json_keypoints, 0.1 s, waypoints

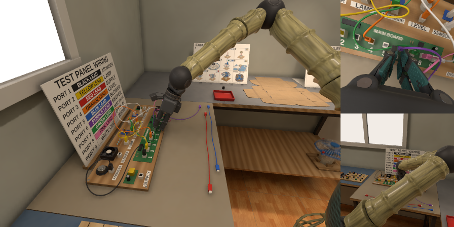R 752 -301 35, 36 2 -93, 4 -100 0, 11. Camera 599 305 462, 15 -85 -51, -98 -17 0
{"arm": {"points": [708.6, -303.5, 146.6, 751.6, -285.8, 34.9, 752.9, -316.7, 34.8]}}

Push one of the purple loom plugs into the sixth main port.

{"arm": {"points": [711.0, -303.5, 135.4, 752.1, -290.8, 22.9, 752.9, -310.8, 22.7]}}
